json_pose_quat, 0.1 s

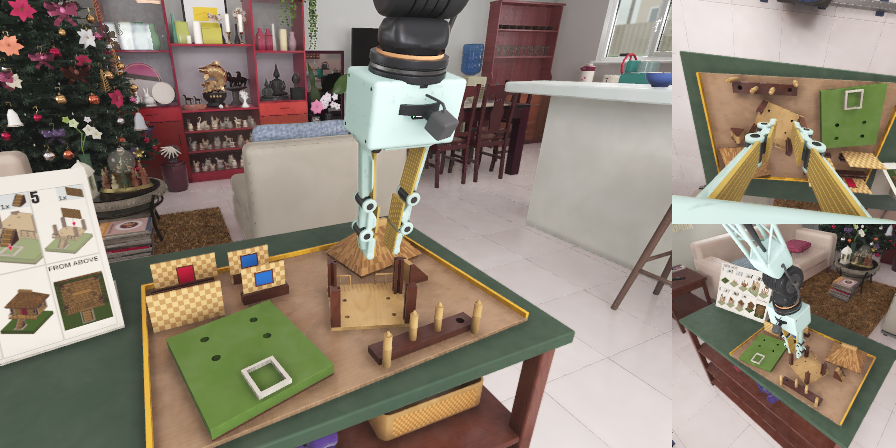R 236 -681 191, 7 -19 -98, 93 36 0, 30. Base. Camera 302 -157 435, 0 -92 -39, -100 0 -1
{"arm": {"position": [0.236, -0.681, 0.191], "rotation": [0.084, 0.563, 0.820, -0.060], "gripper": 0.030}, "base": [0.000, 0.000, 0.000]}

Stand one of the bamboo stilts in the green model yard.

{"arm": {"position": [0.236, -0.681, 0.169]}}
